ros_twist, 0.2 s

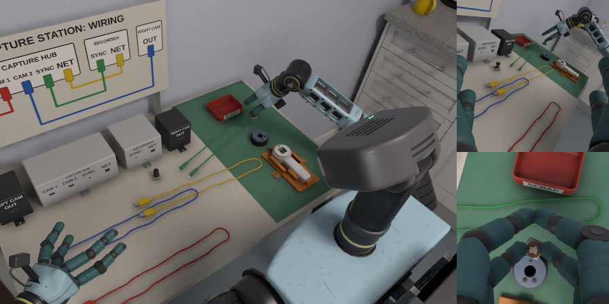R 608 -294 117, 55 12 -83, 21 -98 0, 0, tips 19 -5 131, 19 8 131, -19 14 131, -19 -13 131. L 373 333 246, 51 -86 -7, -78 -49 39, 112, tips 19 66 131, 19 -66 131, -19 -66 131, -19 66 131. Base. Camera -46 394 897, 50 -47 -73, -61 -79 8

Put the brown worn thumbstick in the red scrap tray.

right_twist: {linear: {x: 0.225, y: 0.005, z: -0.029}, angular: {x: 0.03, y: -0.07, z: -0.46}}
right_gripper: {position: 0.000}
right_thumb: {thumb_x: 0.000, thumb_y: 0.000, thumb_z: 0.000}
right_index: {index_x: 0.000, index_y: 0.000, index_z: 0.000}
right_middle: {middle_x: 0.000, middle_y: 0.000, middle_z: 0.000}
right_ring: {ring_x: 0.000, ring_y: 0.000, ring_z: 0.000}
left_twist: {linear: {x: 0.000, y: 0.000, z: 0.000}, angular: {x: 0.00, y: 0.00, z: 0.00}}
left_gripper: {position: 0.112}
left_thumb: {thumb_x: 0.000, thumb_y: 0.000, thumb_z: 0.000}
left_index: {index_x: 0.000, index_y: 0.000, index_z: 0.000}
left_middle: {middle_x: 0.000, middle_y: 0.000, middle_z: 0.000}
left_ring: {ring_x: 0.000, ring_y: 0.000, ring_z: 0.000}
cmd_vel: {linear: {x: 0.000, y: 0.000}, angular: {z: 0.00}}
